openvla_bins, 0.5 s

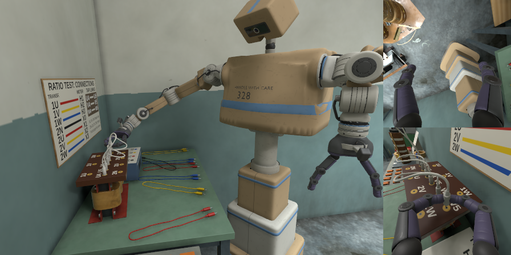R -390 92 1002, -24 53 -81, -97 -5 26, 6, tips 0 -12 129, 0 10 129. L 399 161 550, 3 97 24, -96 -4 28, 126, tips 0 75 146, 0 -74 147. Base. Camera 531, -3 -97 -23

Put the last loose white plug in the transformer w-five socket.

128 138 130 128 128 129 0 128 128 128 128 128 128 128 128 128 128 128 128 255 128 128 128 128 128 128 128 128 128
